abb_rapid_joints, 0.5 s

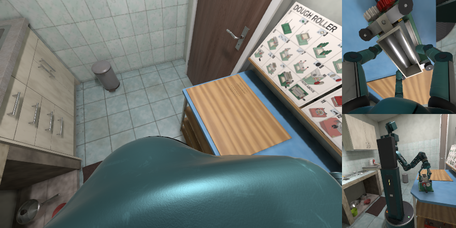R joints 110 33 100 -19 -98 -159, -120 -447 130, 0 2 -100, 77 64 1, 85, tips 0 -51 153, 44 25 152, -44 25 152. Torso joints 656. Base. Camera 91 -22 712, 45 -16 -88, -34 -94 0
MoveAbsJ [109.7,33.4,100.4,-19.5,-98.1,-159.1], vmax, fine, tool0;
g_MoveTo 85.1;
Set_thumb [0.0,-51.0,152.7];
Set_index [43.9,25.4,152.3];
Set_middle [-44.0,25.4,152.5];
Set_torso [656.2];
Set_base [0.0,0.0,0.0];

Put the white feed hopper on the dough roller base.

MoveAbsJ [110.0,36.1,107.1,-20.5,-105.0,-162.4], vmax, fine, tool0;
g_MoveTo 110.2;
Set_thumb [0.0,-63.1,152.7];
Set_index [55.3,31.6,152.3];
Set_middle [-55.3,31.6,152.5];
